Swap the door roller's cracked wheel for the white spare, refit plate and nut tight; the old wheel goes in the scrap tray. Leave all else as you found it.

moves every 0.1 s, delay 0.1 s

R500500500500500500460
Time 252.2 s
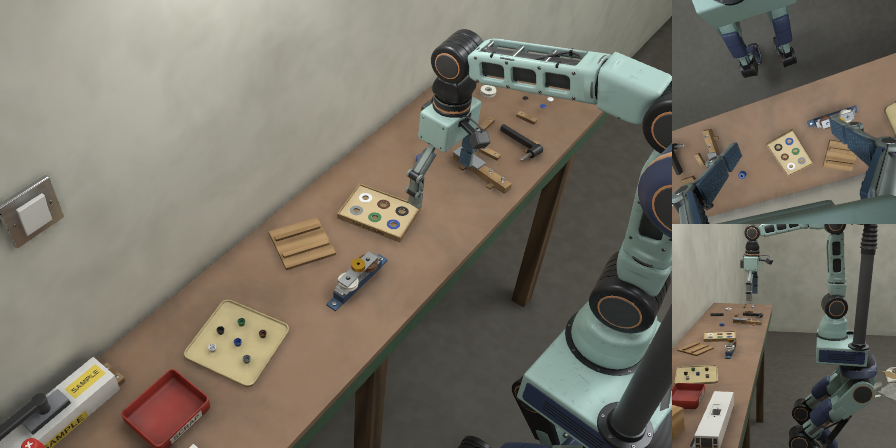C547 R551745500500600500431500427138e621663448

R496502498500508500460
R489505496500521500460
R481509493500534500460
R477511491500544500460
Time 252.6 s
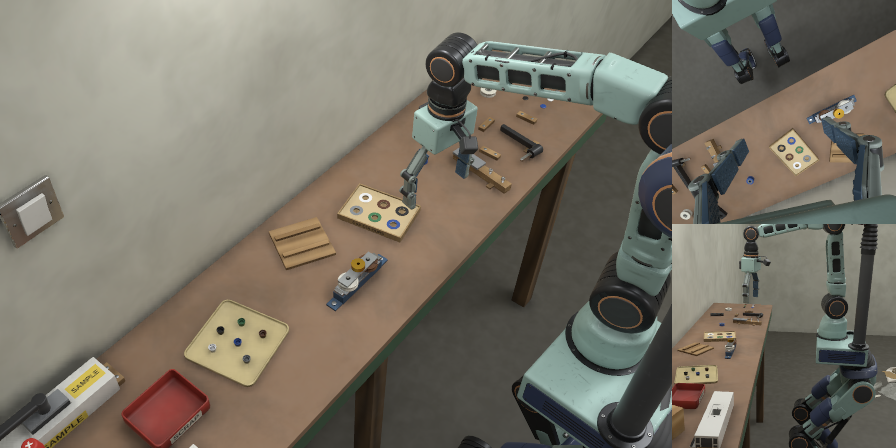C547 R547747498500600500417500444114e619663449

R474512490500550500460
R473513490500551501460
R473513489500551501472
R474512489500552501500
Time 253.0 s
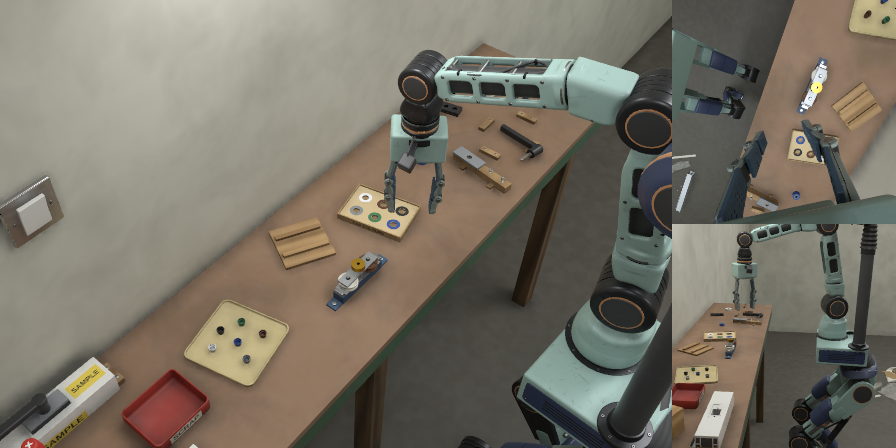C547 R536753494500600500401500514056e612664452

R473512490500552500500
R474513490500551500500
R474513489500551501500
R474512489500551501500
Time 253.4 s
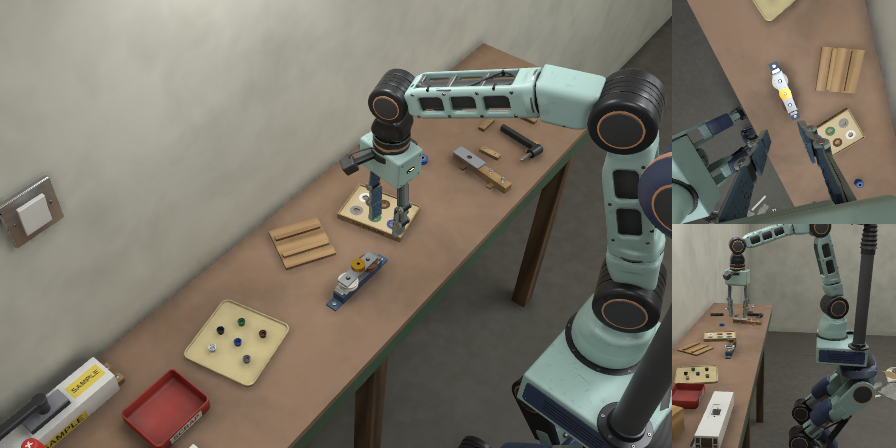C547 R525758489501600500440501580050e603666454

R474513490500551501500
R475515491501549501500
R482517493501536501500
R492520497500517500500
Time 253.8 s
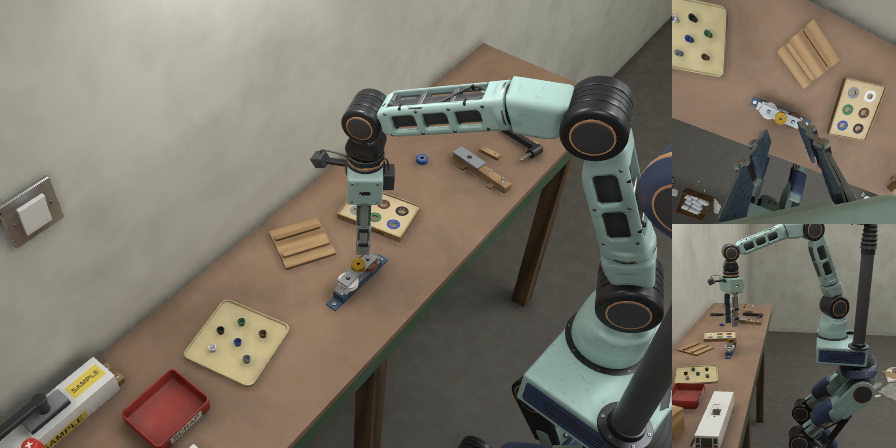C547 R514764484500600500508500600050e594669454

R499517500
R500508500
hold
hold
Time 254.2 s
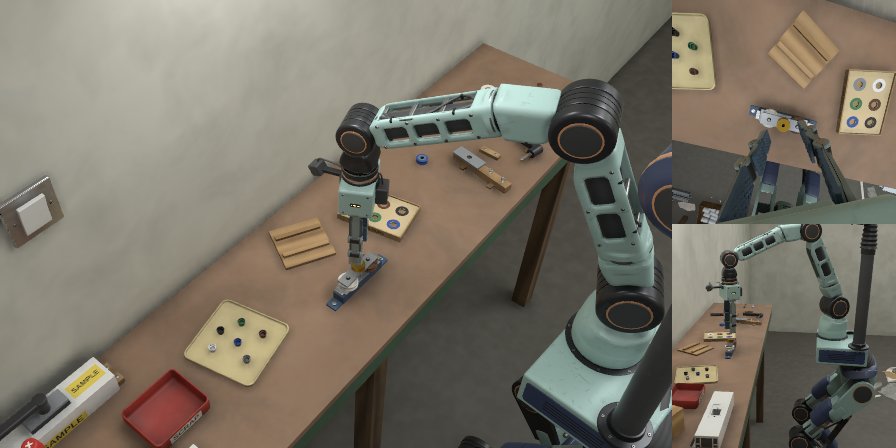C547 R513770484501600500517500599050e590671455

R500501500500498501500
R501508499500491501500
R501515499500484500500
R501521499500483500500
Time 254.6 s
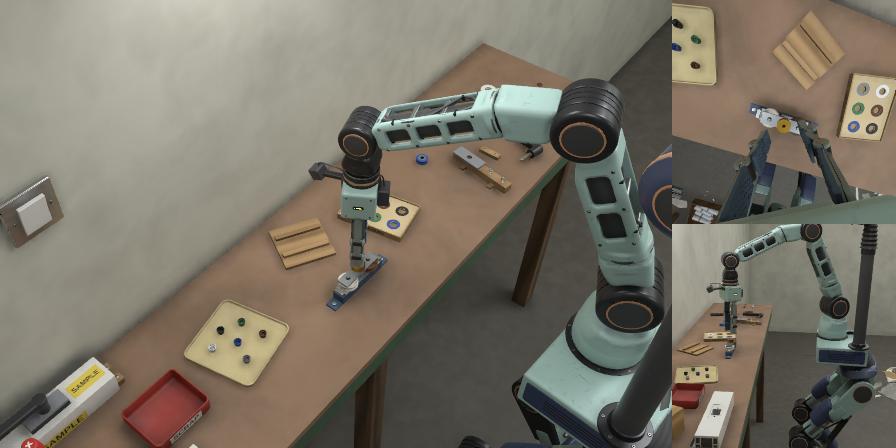C547 R513772483500600500508500600050e590670455

R501523499500486500500
R500519499500492500500
R500514500
R500507500
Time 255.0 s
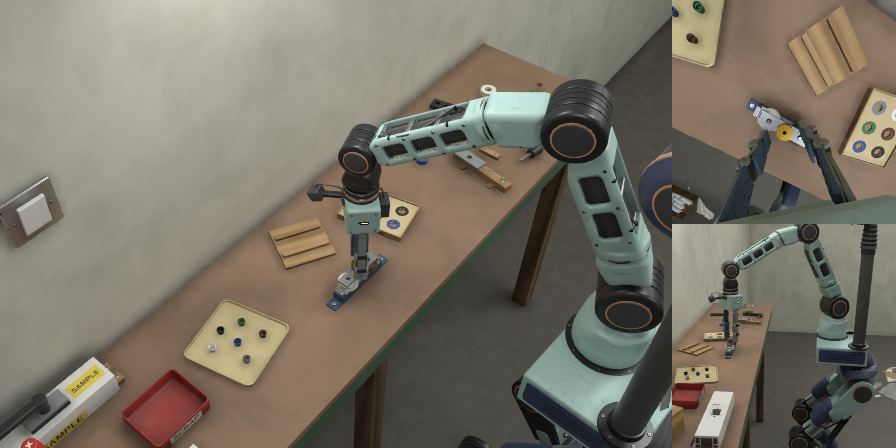C547 R513781483500600500491500600050e588672456

R500502500
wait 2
R500500500500500500460
R500500500500500500460
R500500500500500500460
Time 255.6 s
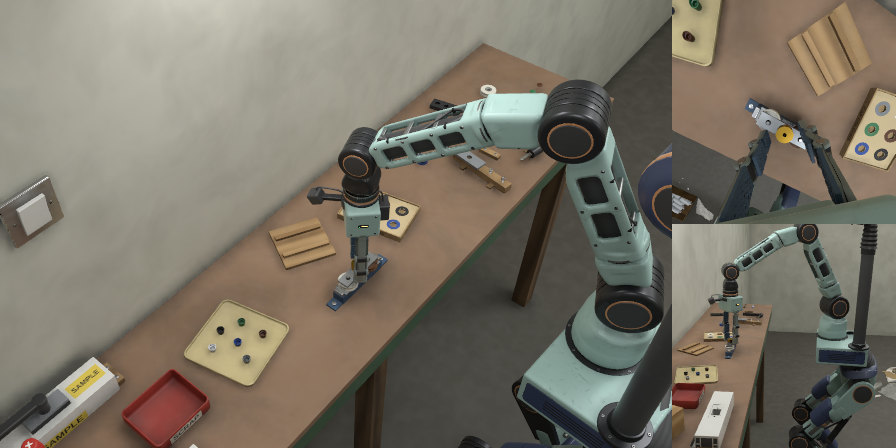C547 R513782483500600500491500600050e587672457

R500500500500500500460
R500500500500500500469
hold
hold
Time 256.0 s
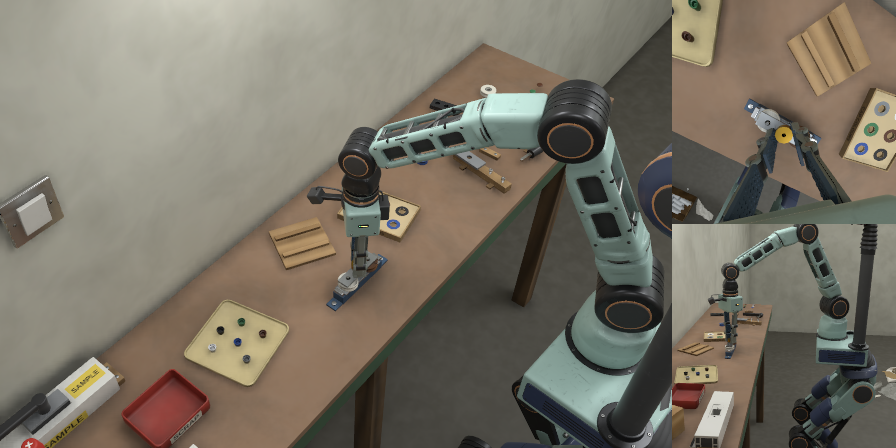C547 R513782483500600500491500600026e587672457

hold
R500500499500487500500
R500500499500465500500
R500500499500449500500
